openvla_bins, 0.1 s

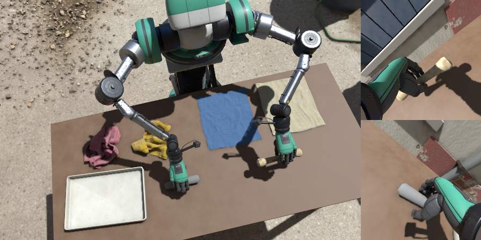R 17 278 1338, 9 51 85, 18 84 -52, 61, tips 15 9 125, 21 85 125, 4 85 125, -12 86 122, -28 88 109. L 429 164 1278, 11 62 78, -15 -76 63, 24, tips 15 -26 124, 21 -65 125, 4 -65 125, -13 -64 122, -27 -64 109. Base. Camera 2154, -7 -42 -91

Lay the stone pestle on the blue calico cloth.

128 128 128 128 128 128 159 128 130 128 128 127 128 128 126 128 128 126 128 128 126 128 128 128 128 128 128 128 23 128 128 128 128 128 128 128 128 128 128 128 128 128 128 128 128 128 128
